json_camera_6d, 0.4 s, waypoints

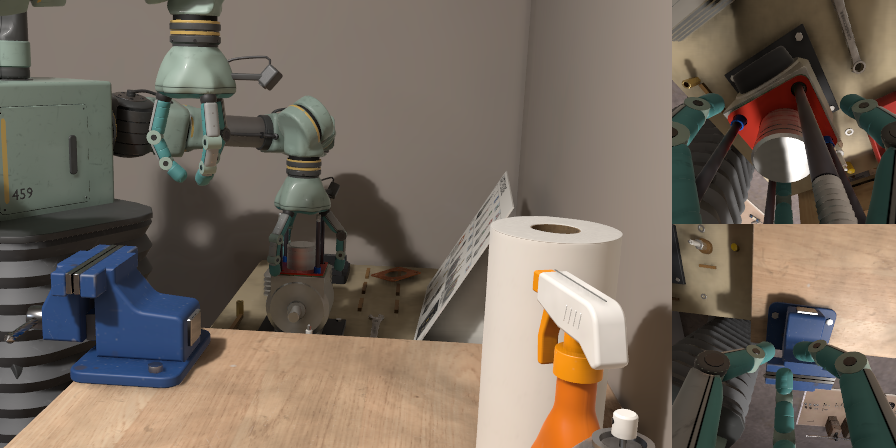R -170 -65 994, -3 98 20, -47 17 -86, 22, tips 0 -19 146, 16 10 147, -16 10 146. L -62 64 1410, -4 98 20, 99 6 -8, 119, tips 0 66 146, 59 -35 147, -58 -34 147. Base. Camera 494, 3 -98 -21
{"right": {"position": [-0.170, -0.065, 0.994], "rotation": [0.880, 0.119, -0.459, -0.473, 0.168, -0.865], "gripper": 0.022, "thumb": [0.000, -0.019, 0.146], "index": [0.016, 0.010, 0.147], "middle": [-0.016, 0.010, 0.146]}, "left": {"position": [-0.062, 0.064, 1.410], "rotation": [0.093, -0.194, 0.977, 0.995, 0.061, -0.083], "gripper": 0.119, "thumb": [0.000, 0.066, 0.146], "index": [0.059, -0.035, 0.147], "middle": [-0.058, -0.034, 0.147]}, "base": [0.000, 0.000, 0.000]}

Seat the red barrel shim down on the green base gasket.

{"right": {"position": [-0.172, -0.065, 0.993], "rotation": [0.880, 0.119, -0.459, -0.474, 0.169, -0.864], "gripper": 0.022, "thumb": [0.000, -0.019, 0.146], "index": [0.016, 0.010, 0.147], "middle": [-0.017, 0.010, 0.146]}, "left": {"position": [-0.062, -0.029, 1.390], "rotation": [0.084, -0.202, 0.976, 0.996, 0.037, -0.078], "gripper": 0.116, "thumb": [0.000, 0.066, 0.147], "index": [0.056, -0.033, 0.147], "middle": [-0.057, -0.033, 0.147]}, "base": [0.000, 0.000, 0.000]}
